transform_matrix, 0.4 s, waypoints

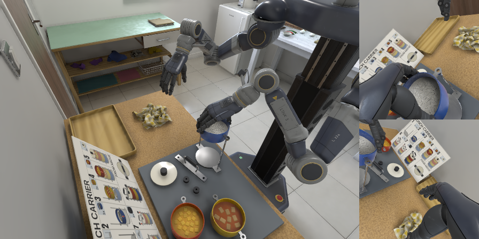R 442 -290 247, 0 0 -100, 90 43 0, 96, tips 15 -12 123, 21 106 124, 4 106 125, -13 107 122, -28 104 102. L 423 -45 214, 4 -6 -100, -92 39 -6, 96, tips 25 18 121, 22 -102 125, 2 -99 127, -14 -95 124, -33 -115 95. Base. Camera 782 318 707, -37 -62 -69, -87 49 2
right matrix: -0.435 0.900 -0.002 0.442 0.900 0.435 0.004 -0.290 0.004 0.000 -1.000 0.247; gripper: 0.096; thumb: 0.015 -0.012 0.123; index: 0.021 0.106 0.124; middle: 0.004 0.106 0.125; ring: -0.013 0.107 0.122; little: -0.028 0.104 0.102
left matrix: -0.390 -0.920 0.036 0.423 -0.920 0.388 -0.057 -0.045 0.038 -0.056 -0.998 0.214; gripper: 0.096; thumb: 0.025 0.018 0.121; index: 0.022 -0.102 0.125; middle: 0.002 -0.099 0.127; ring: -0.014 -0.095 0.124; little: -0.033 -0.115 0.095
base: 0.000 0.000 0.000

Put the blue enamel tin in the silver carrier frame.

right matrix: -0.435 0.900 -0.002 0.442 0.900 0.435 0.003 -0.289 0.003 -0.001 -1.000 0.247
left matrix: -0.430 -0.903 0.031 0.423 -0.901 0.426 -0.082 -0.044 0.061 -0.063 -0.996 0.204; gripper: 0.088; thumb: 0.018 0.003 0.125; index: 0.021 -0.094 0.127; middle: 0.004 -0.085 0.127; ring: -0.012 -0.080 0.124; little: -0.033 -0.114 0.095
